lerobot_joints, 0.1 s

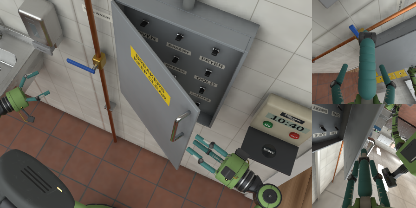R joints 114 95 -105 106 -4 66 -137, 397 -271 1401, 23 97 0, -52 12 -85, 34. L joints 24 78 -72 88 -128 -50 -74, 487 356 1071, 84 -54 1, 0 1 100, 102. Torso joints 903. Camera 52 -268 2350, 39 14 -91, 42 -91 4
{"right_j1.pos": 114.4, "right_j2.pos": 95.3, "right_j3.pos": -104.8, "right_j4.pos": 105.8, "right_j5.pos": -3.8, "right_j6.pos": 66.4, "right_j7.pos": -137.3, "right_grip.pos": 33, "left_j1.pos": 23.6, "left_j2.pos": 77.6, "left_j3.pos": -72.5, "left_j4.pos": 88.4, "left_j5.pos": -128.4, "left_j6.pos": -50.3, "left_j7.pos": -74.2, "left_grip.pos": 100, "t1.pos": 902.8}

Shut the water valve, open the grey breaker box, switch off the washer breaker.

{"right_j1.pos": 108.7, "right_j2.pos": 80.4, "right_j3.pos": -111.6, "right_j4.pos": 87.8, "right_j5.pos": 3.8, "right_j6.pos": 76.8, "right_j7.pos": -143.9, "right_grip.pos": 0, "left_j1.pos": 23.5, "left_j2.pos": 77.6, "left_j3.pos": -72.5, "left_j4.pos": 88.2, "left_j5.pos": -128.5, "left_j6.pos": -50.5, "left_j7.pos": -74.1, "left_grip.pos": 100, "t1.pos": 902.9}
